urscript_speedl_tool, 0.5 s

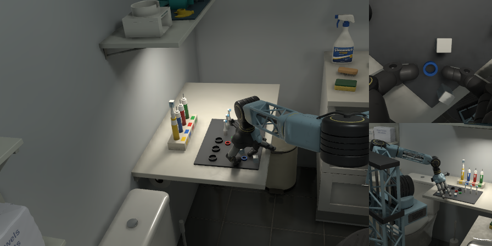R 136 954 1221, -6 97 23, 88 -6 47, 34, tips 0 -30 158, 30 124 157, 0 27 160, -30 125 157. Base. Camera 1800, -6 52 85, 99 12 0

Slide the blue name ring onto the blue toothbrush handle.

speedl(in_tool([0.000, 0.000, 0.000, 0.00, 0.00, 0.00]), a=5)
rq_move(232)
set_thumb([0.000, 0.022, 0.001])
set_index([0.000, 0.000, 0.000])
set_middle([0.000, -0.025, 0.000])
set_ring([0.000, 0.000, 0.000])
set_base([0.000, 0.000, 0.000])
